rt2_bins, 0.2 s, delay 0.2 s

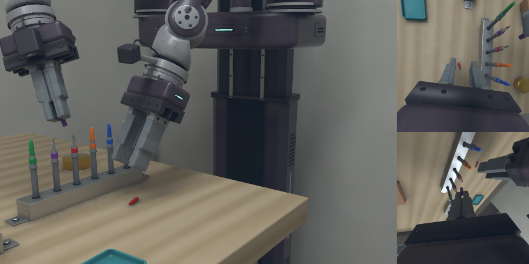R 585 41 143, 8 39 -92, -54 79 29, 6. L 526 128 72, 47 -14 -87, -21 -98 4, 34. Camera 983 553 251, -81 -54 -22, -55 83 -1

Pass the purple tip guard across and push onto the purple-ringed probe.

0 132 131 127 117 112 153 255 127 129 120 131 132 152 162
